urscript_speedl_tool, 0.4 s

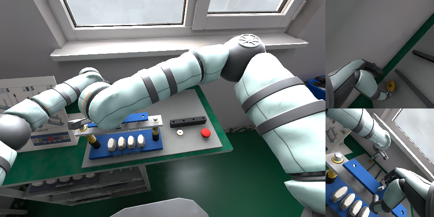R -140 359 256, -4 100 -1, -16 1 99, 17, tips 13 18 92, 14 57 93, 5 38 53. L -277 490 518, 0 100 0, 13 0 -99, 44, tips 13 -11 105, 20 -67 105, 5 -67 105. Base. Head -9 41. Camera 551, 2 76 65, 100 -2 0

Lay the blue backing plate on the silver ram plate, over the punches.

speedl(in_tool([-0.003, 0.000, 0.017, 0.00, 0.00, 0.00]), a=5) # right
rq_move(247) # right
set_thumb([0.000, 0.000, 0.000]) # right
set_index([0.000, 0.000, 0.000]) # right
set_middle([0.000, 0.000, 0.000]) # right
speedl(in_tool([0.000, 0.000, 0.000, 0.00, 0.00, 0.00]), a=5) # left
rq_move(118) # left
set_thumb([0.000, 0.000, 0.000]) # left
set_index([0.000, 0.000, 0.000]) # left
set_middle([0.000, 0.000, 0.000]) # left
set_base([0.000, 0.000, 0.000])
set_head([0.00, 0.00])
